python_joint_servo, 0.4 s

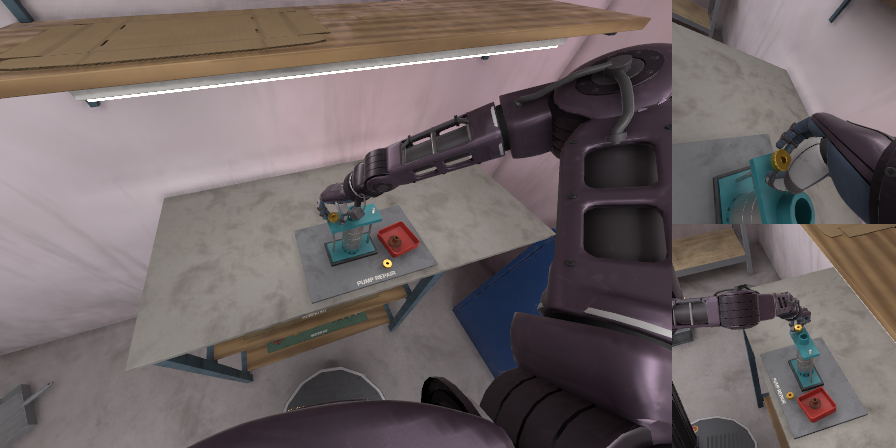R joints 116 33 -136 111 77 -20 34, 488 -49 1092, -1 0 -100, 62 78 -1, 31, tips 13 18 105, 20 61 106, 5 61 105, -9 34 55, -18 33 49. Torso joints 811. Base. Head -7 52. Camera 126 -11 1525, 62 -7 -78, -12 -99 0
arm.servo_j([2.020, 0.577, -2.382, 1.937, 1.347, -0.344, 0.599])
arm.gripper.move(0.031)
arm.move_thumb(0.013, 0.018, 0.105)
arm.move_index(0.020, 0.061, 0.106)
arm.move_middle(0.005, 0.061, 0.105)
arm.move_ring(-0.009, 0.034, 0.055)
arm.move_little(-0.018, 0.033, 0.049)
torso.move(0.811)
base.move(0.000, 0.000, 0.000)
head.move(-0.122, 0.900)

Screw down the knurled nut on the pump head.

arm.servo_j([1.756, 0.688, -2.010, 1.740, 2.005, -0.647, -0.564])
arm.move_thumb(0.013, 0.017, 0.105)
arm.move_index(0.020, 0.062, 0.106)
arm.move_little(-0.017, 0.033, 0.050)
torso.move(0.810)
